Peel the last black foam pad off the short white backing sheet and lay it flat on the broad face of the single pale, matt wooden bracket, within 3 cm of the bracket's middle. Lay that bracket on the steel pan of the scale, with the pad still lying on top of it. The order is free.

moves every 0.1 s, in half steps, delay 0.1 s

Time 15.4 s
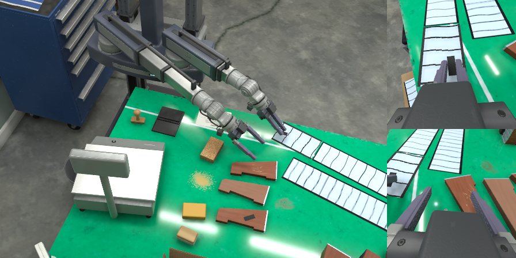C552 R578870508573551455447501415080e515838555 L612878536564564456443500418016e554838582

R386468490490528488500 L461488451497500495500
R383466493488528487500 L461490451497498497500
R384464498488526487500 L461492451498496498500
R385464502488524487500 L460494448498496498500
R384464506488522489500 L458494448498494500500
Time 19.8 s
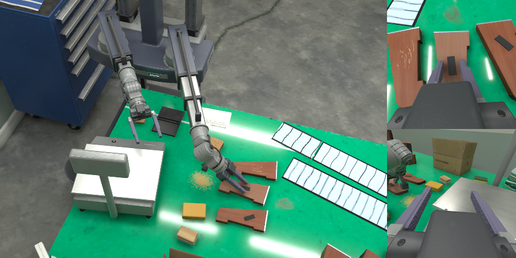C552 R472847505532514406405500468080e444838587 L567882472569570480472500404035e520838510

L500498500500500500535
hold
hold
hold
hold
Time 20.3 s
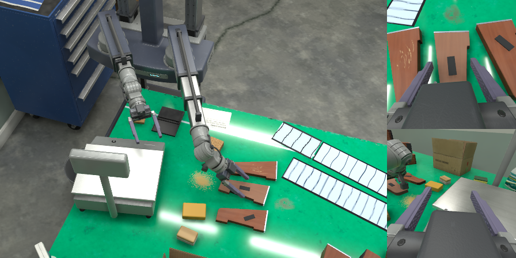C552 R472847505532514406405500468080e444838587 L567882472568570480472500404079e520838510

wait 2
L498506500501502504500
L498514500504502511500
L498518502503502513500
L498516502503500513500
L496510501
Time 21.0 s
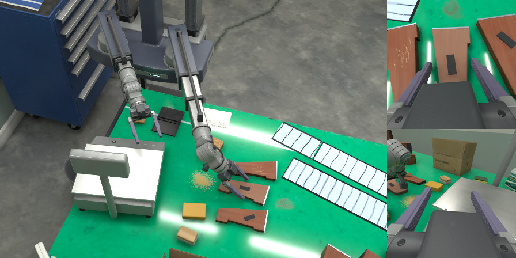C552 R472847505532514406405500468080e444838587 L567885472564574480471500404079e522838509

hold
hold
L500498500500500500460
L500498500500500500460
L500498500500500500460
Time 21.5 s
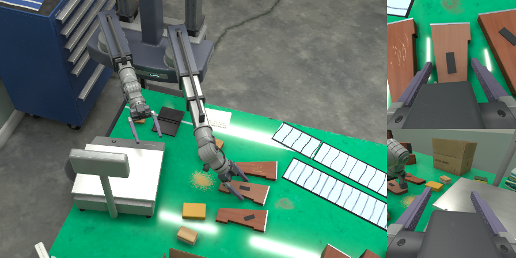C552 R472847505532514406405500468080e444838587 L567886472561577481471500404079e523838509

hold
L500496502500500500460
L500496502500500500460
L498496502500500500490
L498496500500500500490
L498496500500500500490
